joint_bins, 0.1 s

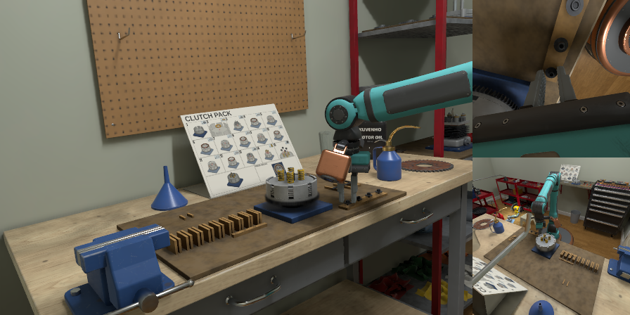R joints -11 -6 108 0 78 -104, 579 103 40, 0 0 -100, -91 -42 0, 20. Camera 3 968 361, 75 -64 -19, -66 -75 -8

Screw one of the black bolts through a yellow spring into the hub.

128 128 128 128 128 128 0
